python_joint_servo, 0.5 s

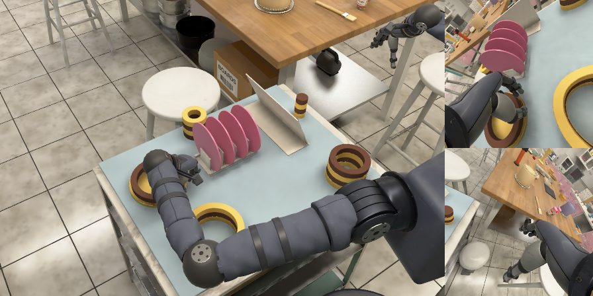R joints 85 43 -70 87 -119 79 -138, 660 -230 262, 0 0 -100, 100 0 0, 96, tips 15 -12 123, 21 106 124, 4 106 125, -13 107 122, -28 104 102. L joints 0 79 -3 87 109 -63 -56, 462 498 101, 0 1 -100, -71 71 0, 29, tips 15 -25 124, 24 -69 125, 6 -69 125, -10 -40 66, -21 -39 59. Torso joints 684. Base. Camera -323 652 1128, 64 -21 -74, -31 -95 0
right.servo_j([1.485, 0.742, -1.216, 1.520, -2.085, 1.381, -2.411])
right.gripper.move(0.096)
right.move_thumb(0.015, -0.012, 0.123)
right.move_index(0.021, 0.106, 0.124)
right.move_middle(0.004, 0.106, 0.125)
right.move_ring(-0.013, 0.107, 0.122)
right.move_little(-0.028, 0.104, 0.102)
left.servo_j([0.004, 1.378, -0.059, 1.515, 1.897, -1.094, -0.972])
left.gripper.move(0.029)
left.move_thumb(0.015, -0.025, 0.124)
left.move_index(0.024, -0.069, 0.125)
left.move_middle(0.006, -0.069, 0.125)
left.move_ring(-0.010, -0.040, 0.066)
left.move_little(-0.021, -0.039, 0.059)
torso.move(0.684)
base.move(0.000, 0.000, 0.000)

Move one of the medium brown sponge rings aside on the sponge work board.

left.servo_j([0.136, 1.329, -0.170, 1.848, 1.771, -1.127, -0.790])
left.move_thumb(0.015, -0.024, 0.124)
left.move_middle(0.006, -0.068, 0.125)
